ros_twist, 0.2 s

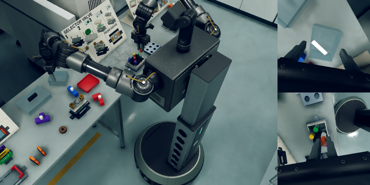R 395 -68 139, 0 -1 -100, -99 -13 0, 16. L 657 403 80, 0 0 -100, 67 -74 0, 94. Base. Camera -418 762 1251, 42 -42 -80, -71 -71 0

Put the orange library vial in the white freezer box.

right_twist: {linear: {x: -0.003, y: 0.013, z: -0.082}, angular: {x: 0.00, y: 0.00, z: 0.00}}
right_gripper: {position: 0.000}
left_twist: {linear: {x: 0.000, y: 0.000, z: 0.000}, angular: {x: 0.00, y: 0.00, z: 0.00}}
left_gripper: {position: 0.094}
cmd_vel: {linear: {x: 0.000, y: 0.000}, angular: {z: 0.00}}
